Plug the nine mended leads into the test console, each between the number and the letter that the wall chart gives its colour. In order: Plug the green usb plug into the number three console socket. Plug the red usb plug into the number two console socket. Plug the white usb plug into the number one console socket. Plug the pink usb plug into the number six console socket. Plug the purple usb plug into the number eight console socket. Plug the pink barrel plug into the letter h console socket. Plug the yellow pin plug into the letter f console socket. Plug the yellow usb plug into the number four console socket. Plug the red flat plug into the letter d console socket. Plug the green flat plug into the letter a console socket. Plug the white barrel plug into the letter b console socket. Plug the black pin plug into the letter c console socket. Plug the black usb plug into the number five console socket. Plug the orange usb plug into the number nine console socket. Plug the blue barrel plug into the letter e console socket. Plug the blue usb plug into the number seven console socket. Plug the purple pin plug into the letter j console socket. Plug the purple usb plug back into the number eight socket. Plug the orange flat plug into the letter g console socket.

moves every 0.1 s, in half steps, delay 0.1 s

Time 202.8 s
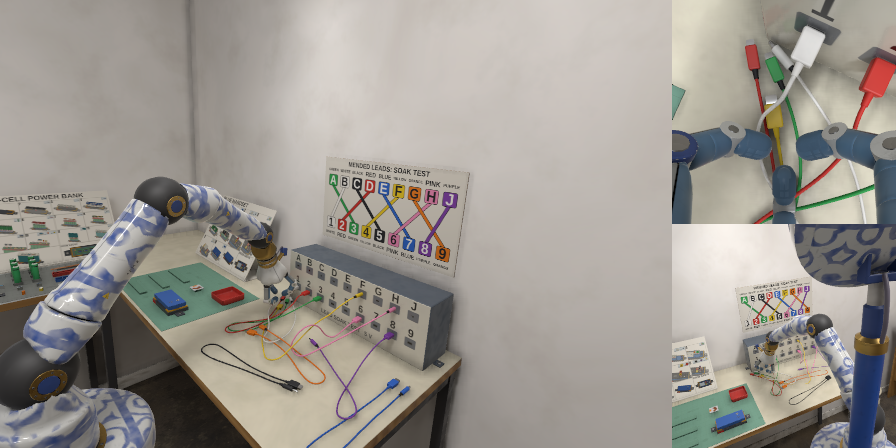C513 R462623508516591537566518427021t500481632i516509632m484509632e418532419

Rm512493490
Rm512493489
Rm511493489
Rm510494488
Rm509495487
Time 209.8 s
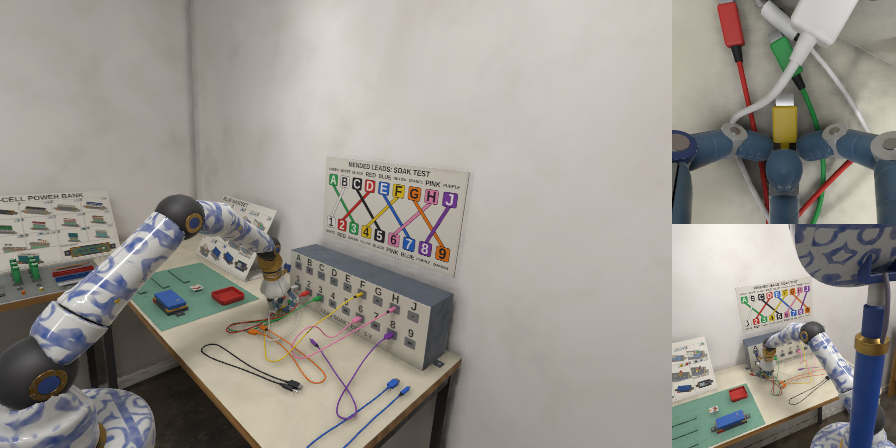C513 R463637508511596526567512426015t500484632i515510633m511494618e422541427

Rt500503499i497497498m490506513
R503506503t500507496i492493494m502499499
Rt500511493i487489489m507496494
R503506501500500500500t500512493i486489489m507495494
hold
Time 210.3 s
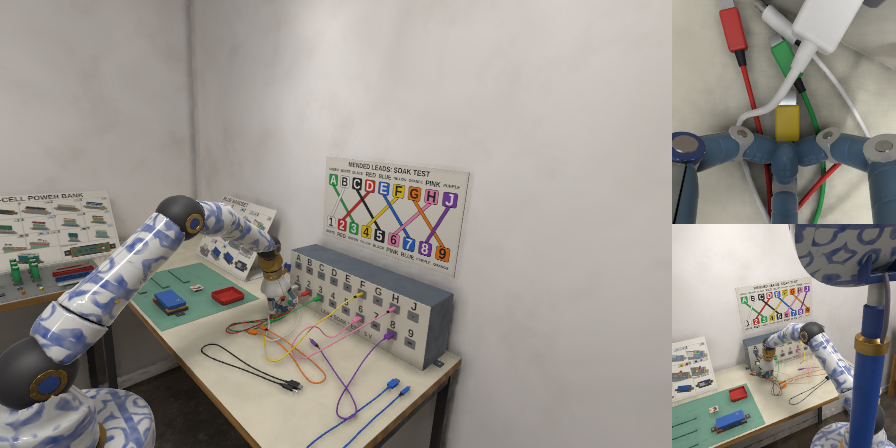C513 R463637509511596526567512426006t500488631i510508631m507497626e422542427

hold
Rt500501501i501498502m506496493
Rm506496492
hold
Rm505496492
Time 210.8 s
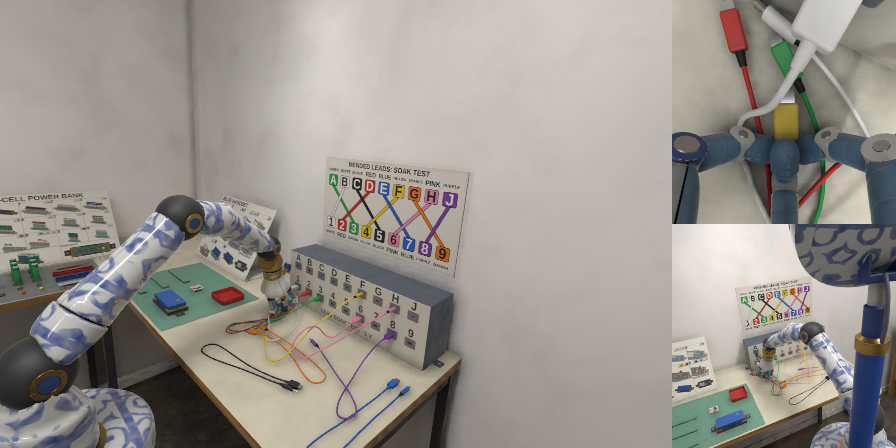C513 R463637509511596526567512426010t500488632i510507632m512493619e422542427

Rm505497491
Rm505497491
Rm504498492
Rm502499493
hold
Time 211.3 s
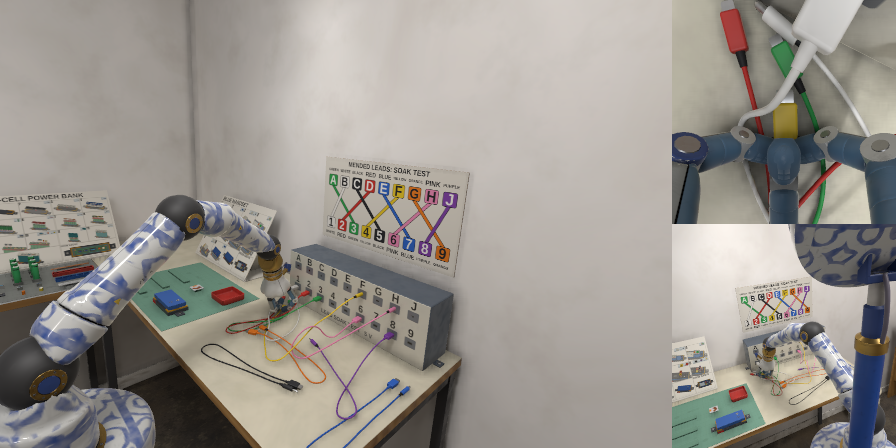C513 R463637509511596526567512426014t500488632i510507633m518489607e422542427

Rm501500495
Rm500500496
Rm500500496
R502502499m500500496
R506488493m500500496
R509468490m500500496
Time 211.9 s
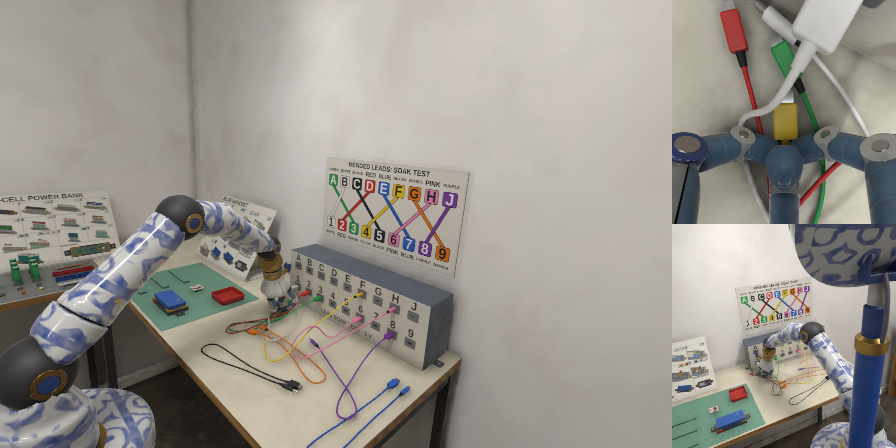C513 R463637508511596526567512426014t500488632i510507633m519489600e422541427

R507440491m499500496
R502420495
R498408490500502500500
R495404481502504499500m500500499
R494404468506508498500
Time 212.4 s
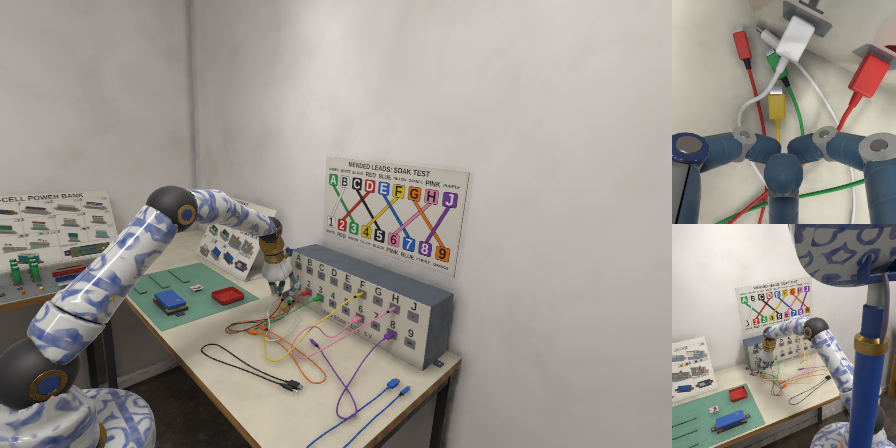C513 R464618506512596526566512426013t500489632i510506632m518489596e419533420

R498412456507512497500
R516432445513520495500
R535454440517526494500
R546474440519528493500
R556492443518530491500
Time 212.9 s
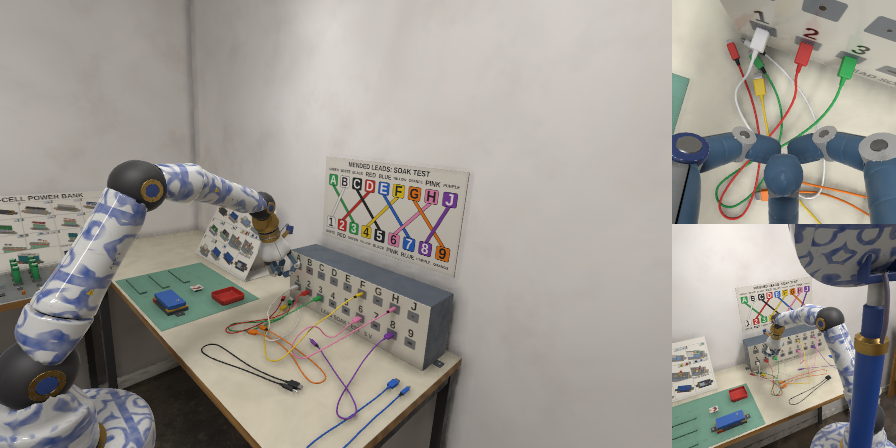C513 R468600493521591535554519418013t500489632i510506632m518489595e411521404

R562514449517530489500
R566534460517528487500
R563556479513522489500
R557574498510516492500
R550588513507512495500
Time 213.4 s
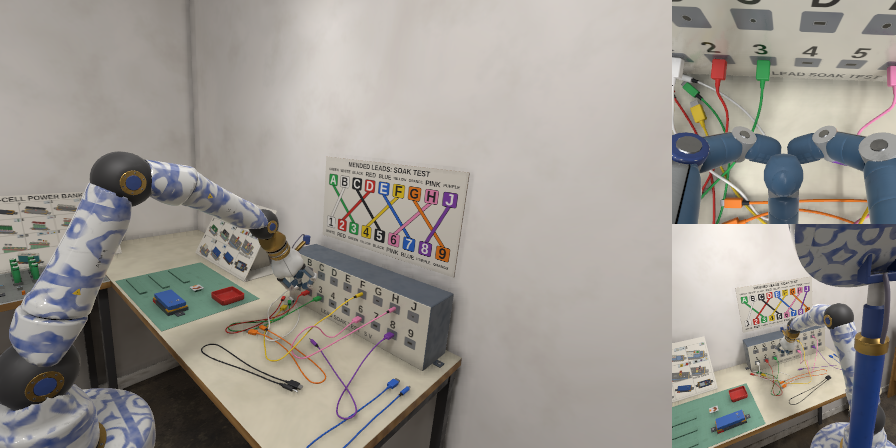C513 R485608483538583541535528410013t500489632i510506632m518489595e413522404

R541588523503506497500
R530572523501502497500
R522554518501502497500
R513536512
R508524510
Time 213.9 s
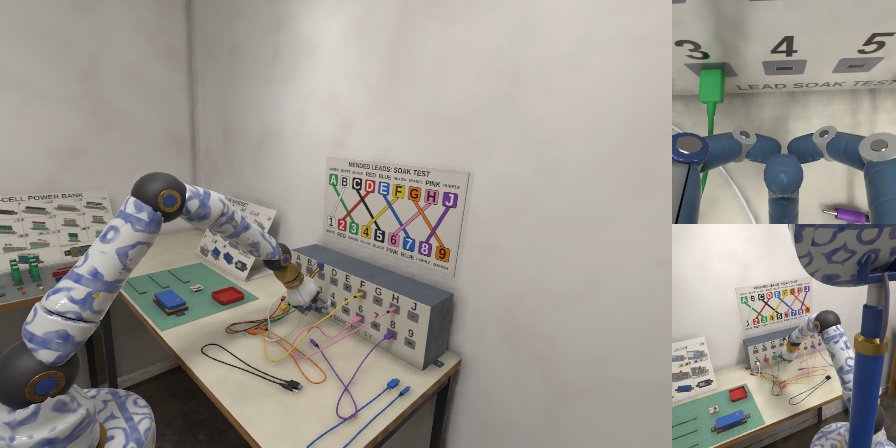C513 R494626488542581540531529409013t500489632i510506632m518489595e421531414

R506514504
R503508501
hold
R500502500
hold
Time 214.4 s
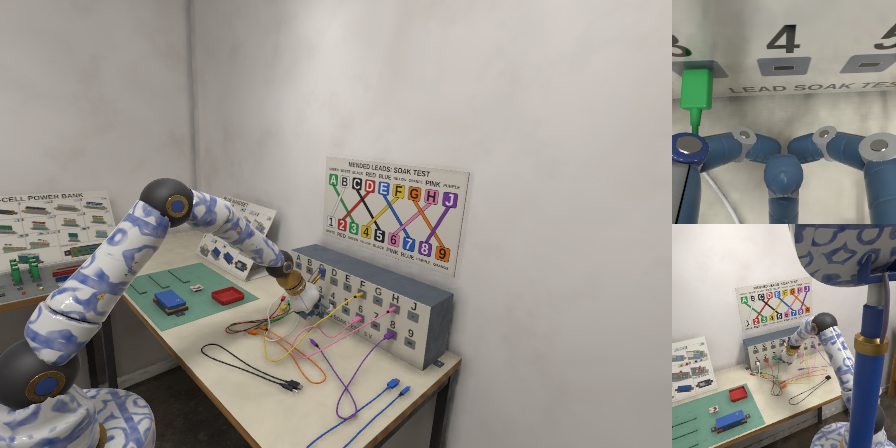C513 R495629489542581541531529410013t500489632i510506632m518489595e422532415

hold
R492482495t500499500m491506519e496488484
R483460489498498501500t500498500i501501500m475515534
R475438484498496501500
R465428481497494503500m479512519
R456416480495492504500m487507509
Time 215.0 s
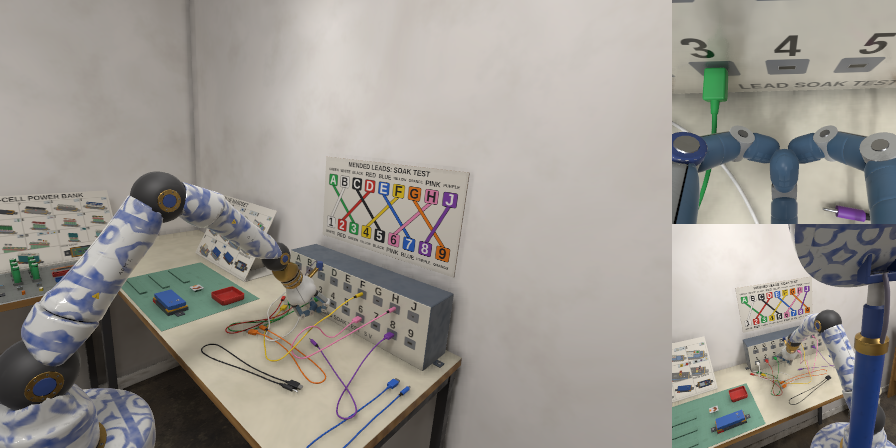C513 R491620486541581541533529410003t500487633i511507633m498501626e417525408

R451412484493488505500m493504505
R441422501488482509500
R434436518485476512500
R435458537481472513500
R437480549479470512500
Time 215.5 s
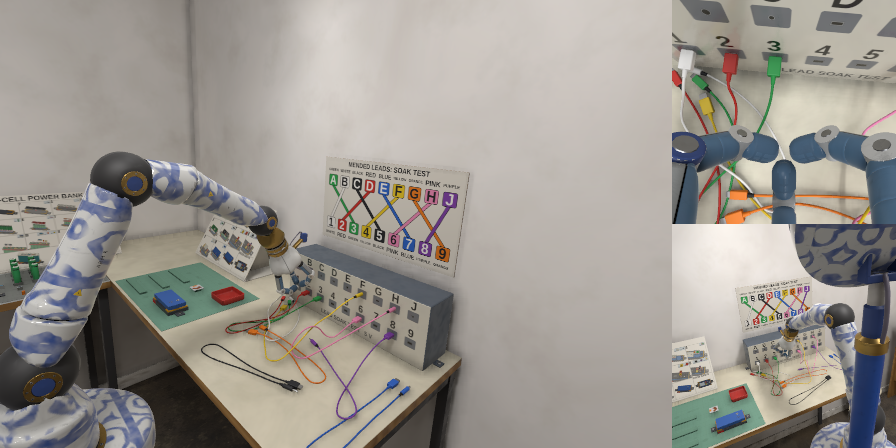C513 R476600486530587539545523414010t500487632i511507632m489507633e411520401

R442504556479470512500
R446520556480472510500
R459550551484476508500
R473574547487480505500
R488574532493488503500
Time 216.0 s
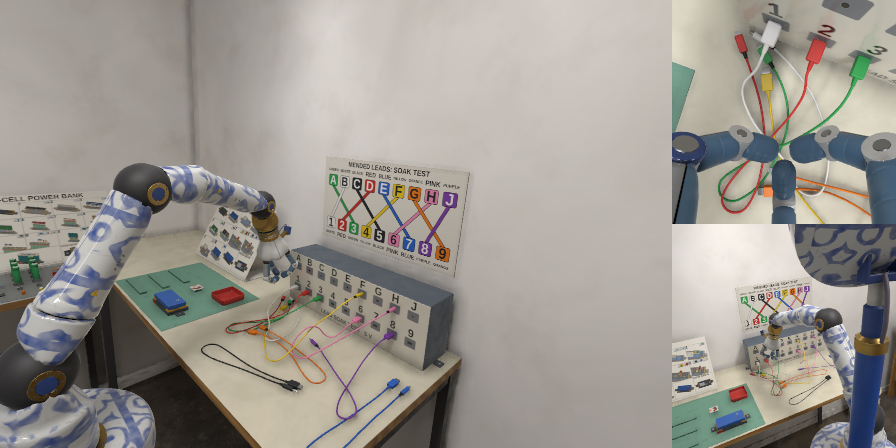C513 R462607500513595527564513424010t500487632i511507632m488507633e416529415

R496560518498494501500
R501542508500498500500
R501528504
R501514502
hold
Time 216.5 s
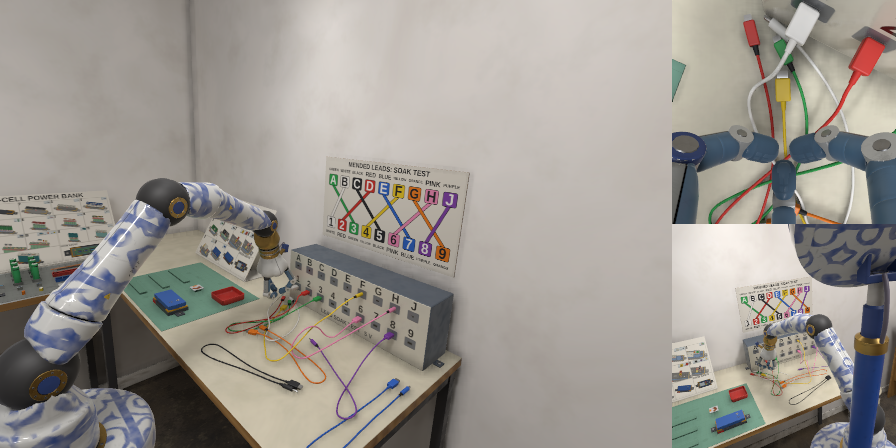C513 R461620504512596525567511426010t500487632i511507632m488507633e418533420

hold
hold
Rm507496501
Rm512493489
Rm512493489
Rm512493488
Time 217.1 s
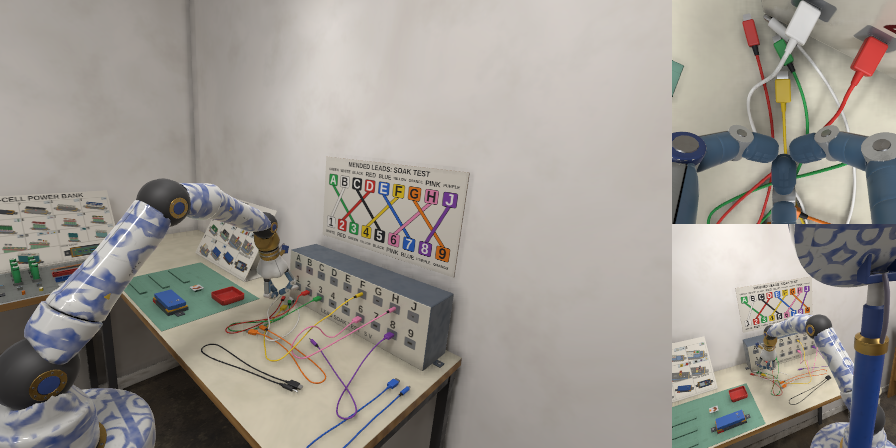C513 R461620504512596525567511426003t500487632i511507632m498501626e418533420

Rm510494488
Rm509495487
Rm509495487
Rm507496486
Rm507496487
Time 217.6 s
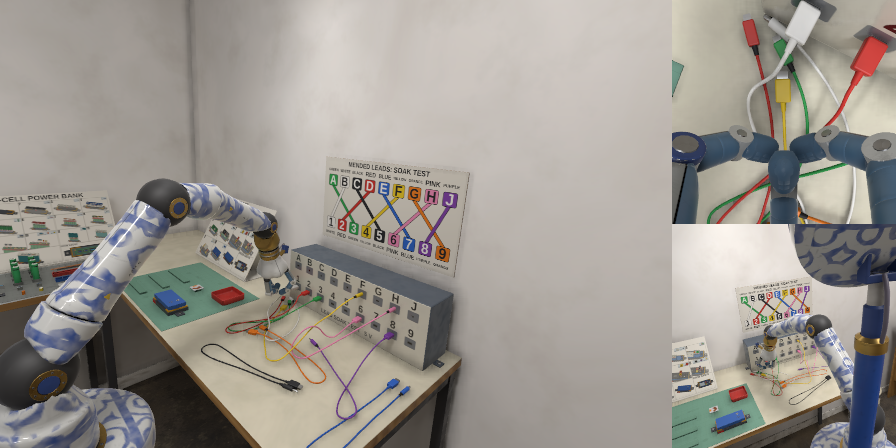C513 R461620504512596525567511426011t500487632i511507633m512493608e418533420

Rm506497487
hold
hold
R509512512507506497500m501499498
R517524523513512495500
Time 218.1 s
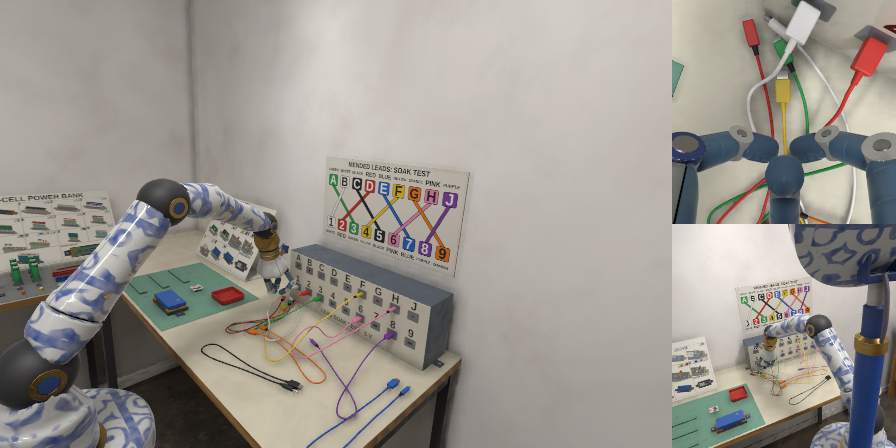C513 R462621504513595527565512425015t500487632i511507633m518490595e418533420

R513536519509510497500
R505542507
R500542500502500499500
R500542500
R500536500
